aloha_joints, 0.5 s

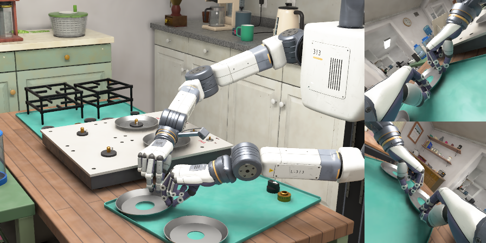R joints 68 22 -81 68 58 -19 16, 735 5 29, 33 31 -89, 70 56 45, 0, tips 15 38 124, 24 50 125, 5 51 124, -10 41 58, -21 40 53. L joints 55 29 -57 70 74 -29 -17, 735 91 28, 33 -31 -89, -69 56 -45, 0, tips 15 -38 123, 24 -52 125, 7 -53 124, -10 -40 58, -21 -40 53. Torso joints 642. Base. Camera 1370 1170 628, -50 -81 -30, -85 52 1
[0.956, 0.505, -0.986, 1.224, 1.292, -0.515, -0.303, 0.00, 0.015, -0.038, 0.123, 0.024, -0.052, 0.125, 0.007, -0.053, 0.124, -0.010, -0.040, 0.058, -0.021, -0.040, 0.053, 1.186, 0.388, -1.417, 1.182, 1.013, -0.335, 0.284, 0.00, 0.015, 0.038, 0.124, 0.024, 0.050, 0.125, 0.005, 0.051, 0.124, -0.010, 0.041, 0.058, -0.021, 0.040, 0.053, 0.642, 0.000, 0.000, 0.000]

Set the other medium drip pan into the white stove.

[1.100, 0.530, -0.992, 1.337, 1.207, -0.654, -0.093, 0.00, 0.017, -0.058, 0.115, 0.021, -0.042, 0.121, 0.006, -0.044, 0.120, -0.010, -0.041, 0.057, -0.022, -0.042, 0.051, 1.325, 0.457, -1.384, 1.309, 1.089, -0.485, 0.312, 0.01, 0.018, 0.060, 0.115, 0.021, 0.040, 0.121, 0.005, 0.046, 0.121, -0.010, 0.043, 0.056, -0.021, 0.041, 0.051, 0.643, 0.000, 0.000, 0.000]
